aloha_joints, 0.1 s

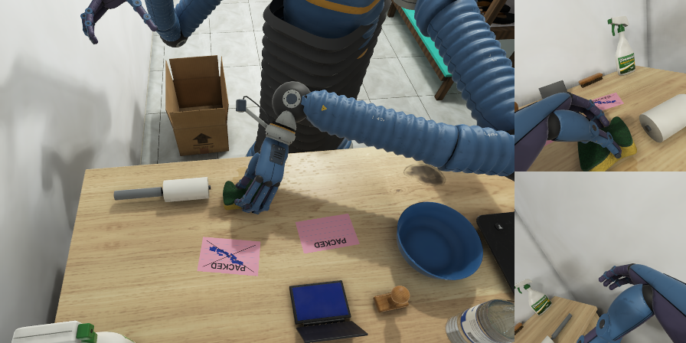R joints 30 32 -5 141 30 -78 97, 635 -205 225, 55 76 -35, 82 -57 4, 116, tips 15 -27 139, 23 111 142, 6 111 142, -11 111 137. L joints 76 55 -79 127 25 -86 122, 712 213 29, 44 -27 -86, -72 -68 -15, 36, tips 16 -14 144, 23 -64 141, 6 -66 142, -11 -73 137. Torso joints 290. Camera 1007 474 703, -45 -33 -83, -62 78 2
[1.332, 0.962, -1.380, 2.210, 0.439, -1.509, 2.129, 0.31, 0.016, -0.014, 0.144, 0.023, -0.064, 0.141, 0.006, -0.066, 0.142, -0.011, -0.073, 0.137, 0.528, 0.566, -0.085, 2.453, 0.525, -1.370, 1.689, 1.00, 0.015, -0.027, 0.139, 0.023, 0.111, 0.142, 0.006, 0.111, 0.142, -0.011, 0.111, 0.137, 0.290]

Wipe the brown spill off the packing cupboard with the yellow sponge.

[1.329, 0.965, -1.378, 2.187, 0.434, -1.489, 2.118, 0.17, 0.015, -0.024, 0.145, 0.023, -0.062, 0.141, 0.006, -0.063, 0.141, -0.011, -0.072, 0.137, 0.529, 0.566, -0.085, 2.453, 0.525, -1.371, 1.689, 1.00, 0.015, -0.027, 0.139, 0.023, 0.111, 0.142, 0.006, 0.111, 0.142, -0.011, 0.111, 0.137, 0.290]
